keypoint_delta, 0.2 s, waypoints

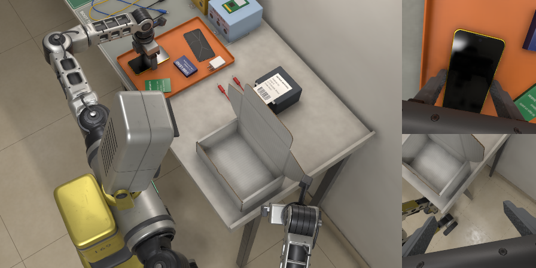R 217 1201 425, 3 91 42, 100 0 -8, 110. L -195 1434 1085, 0 100 0, 56 0 -83, 72. Base. Camera 1450, 0 88 48, 100 0 0

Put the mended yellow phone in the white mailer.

R499500500501501500501499501 L500470500496500505504500495 B501500500
